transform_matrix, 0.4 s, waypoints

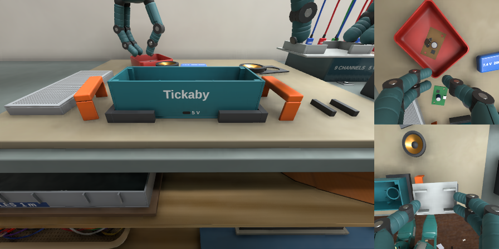R 399 -168 112, 0 0 -100, 0 -100 0, 54, tips 0 -35 145, 12 36 146, -12 36 147. L 594 106 67, 0 -1 -100, -25 -97 1, 16, tips 0 18 146, 12 -16 147, -12 -16 146. Base. Head 0 33. Camera 191 0 117, 83 0 -55, 0 -100 0
right matrix: 1.000 0.001 0.002 0.399 0.001 -1.000 0.004 -0.168 0.002 -0.004 -1.000 0.112; gripper: 0.054; thumb: 0.000 -0.035 0.145; index: 0.012 0.036 0.146; middle: -0.012 0.036 0.147
left matrix: 0.969 -0.246 0.004 0.594 -0.246 -0.969 -0.009 0.106 0.006 0.008 -1.000 0.067; gripper: 0.016; thumb: 0.000 0.018 0.146; index: 0.012 -0.016 0.147; middle: -0.012 -0.016 0.146
base: 0.000 0.000 0.000
head: 0.001 0.584

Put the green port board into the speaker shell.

right matrix: 1.000 0.003 -0.004 0.399 0.003 -1.000 0.003 -0.168 -0.004 -0.003 -1.000 0.112; gripper: 0.039; thumb: 0.000 -0.019 0.142; index: 0.012 0.026 0.145; middle: -0.012 0.022 0.145
left matrix: 0.667 -0.745 0.001 0.567 -0.745 -0.667 -0.011 0.111 0.009 0.006 -1.000 0.066
